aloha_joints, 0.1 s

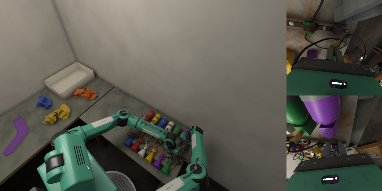R joints 91 22 -123 52 -44 88 7, 666 -215 39, -49 21 -85, 14 -94 -32, 27. L joints 73 -5 -87 67 82 -71 -100, 573 -222 38, -5 -32 -95, 17 -94 31, 10. Torso joints 624. Base. Camera 154 -285 1145, 48 44 -76, 69 -73 1
[1.283, -0.093, -1.521, 1.177, 1.426, -1.232, -1.744, 0.09, 1.591, 0.384, -2.148, 0.913, -0.774, 1.536, 0.116, 0.24, 0.624, 0.000, 0.000, 0.000]

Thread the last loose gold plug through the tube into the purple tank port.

[1.286, -0.088, -1.540, 1.184, 1.375, -1.203, -1.737, 0.00, 1.585, 0.392, -2.149, 0.937, -0.779, 1.516, 0.126, 0.24, 0.624, 0.000, 0.000, 0.000]
